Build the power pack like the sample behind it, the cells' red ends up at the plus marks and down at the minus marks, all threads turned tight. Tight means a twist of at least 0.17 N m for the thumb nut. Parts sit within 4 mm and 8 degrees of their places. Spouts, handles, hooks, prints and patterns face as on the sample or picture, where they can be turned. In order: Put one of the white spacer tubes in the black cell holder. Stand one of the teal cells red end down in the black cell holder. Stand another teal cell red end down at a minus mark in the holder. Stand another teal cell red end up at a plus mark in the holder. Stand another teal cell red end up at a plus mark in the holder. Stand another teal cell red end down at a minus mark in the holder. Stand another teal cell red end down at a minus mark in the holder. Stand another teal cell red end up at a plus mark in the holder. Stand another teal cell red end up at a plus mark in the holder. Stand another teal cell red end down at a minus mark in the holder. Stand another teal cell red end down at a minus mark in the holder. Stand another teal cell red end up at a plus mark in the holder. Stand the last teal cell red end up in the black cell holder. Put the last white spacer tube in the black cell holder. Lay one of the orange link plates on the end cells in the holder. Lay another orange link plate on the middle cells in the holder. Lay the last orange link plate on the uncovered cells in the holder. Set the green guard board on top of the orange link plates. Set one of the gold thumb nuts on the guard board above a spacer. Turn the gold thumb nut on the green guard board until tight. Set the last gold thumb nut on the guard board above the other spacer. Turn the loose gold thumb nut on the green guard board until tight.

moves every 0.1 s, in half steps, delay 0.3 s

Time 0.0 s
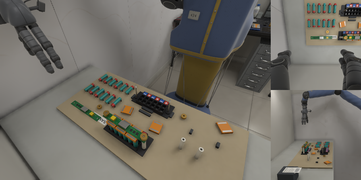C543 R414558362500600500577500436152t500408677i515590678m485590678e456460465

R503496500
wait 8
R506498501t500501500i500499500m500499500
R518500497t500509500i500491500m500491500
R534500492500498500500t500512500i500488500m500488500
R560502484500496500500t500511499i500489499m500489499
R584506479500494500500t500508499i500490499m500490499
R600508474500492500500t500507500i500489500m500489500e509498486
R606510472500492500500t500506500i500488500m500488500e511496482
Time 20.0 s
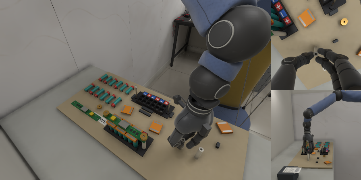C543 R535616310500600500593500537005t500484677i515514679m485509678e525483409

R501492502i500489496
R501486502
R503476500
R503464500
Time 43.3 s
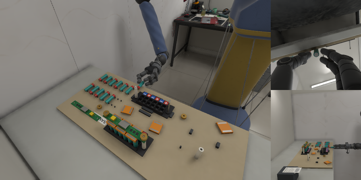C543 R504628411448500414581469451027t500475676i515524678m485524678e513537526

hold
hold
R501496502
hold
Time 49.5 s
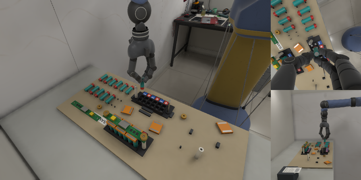C543 R502597376503600498588499547003t500484677i515516679m485504675e502498484

R504518502e501494492
hold
R503496500
hold
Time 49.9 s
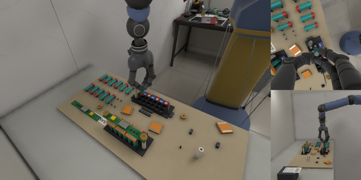C543 R502606375504600503587495550003t500484677i515516679m485504675e502493476

hold
hold
hold
hold
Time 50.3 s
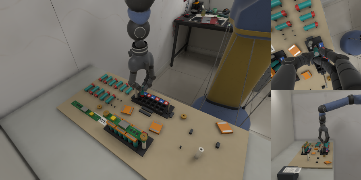C543 R502608375504600503587496550003t500484677i515516679m485504675e503492476

hold
R501498502503500498500e501498487
R501502502e503488483
R501506502e502490486
R501506502e502496489
R503506500
R504508502
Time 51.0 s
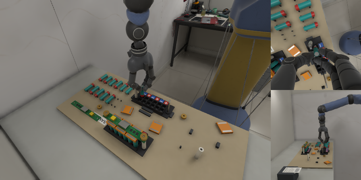C543 R502608375505600504587494550003t500484677i515516679m485504675e503491474

R503508500
R503508500
R503508500
R503508500
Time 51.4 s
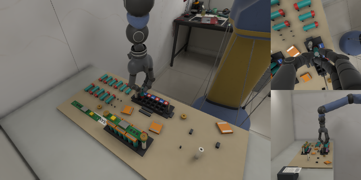C543 R502611375505600504587494550003t500484677i515516679m485504675e503490474

R503504500
hold
hold
hold
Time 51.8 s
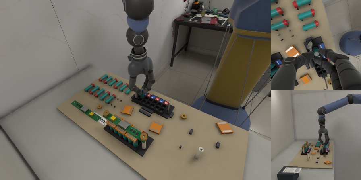C543 R502613375505600504587494550003t500484677i515516679m485504675e503491473

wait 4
Rt500505498i500491497
Rt500501499i500498499
Rt500499500i500501500m500501500
Rt500498500i500502500m500503500
Rt500496500i500503500m500504500
Rt500495500i500504500m500508501
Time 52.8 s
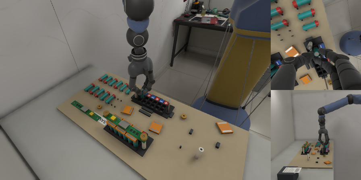C543 R502613375505600504587494550004t500484677i515517679m485504675e503491473

Ri500503499m500510502
Rt500499500i500500499m500509502
R503494500i500498499m500507502
R503488500m500504501
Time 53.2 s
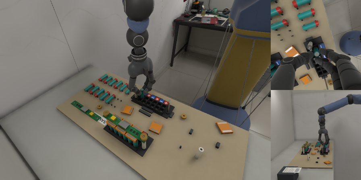C543 R502613375505600504587494550013t500479677i515521679m485510676e503491473

R504480502
R504472502
R503470500m500501500
R503474500
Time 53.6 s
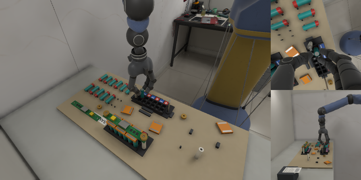C543 R502613375505600504587494550017t500479677i515520678m485518678e503491473

R503480500
hold
hold
hold
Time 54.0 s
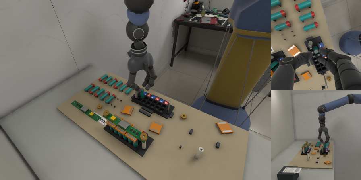C543 R502608375505600504587494550018t500479677i515520678m485519678e503490475

hold
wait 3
R500488503t500495500i500505500m500506500
R496482508500498500500t500486500i500514500m500514500
R483480517500494500500t500479500i500521500m500522500
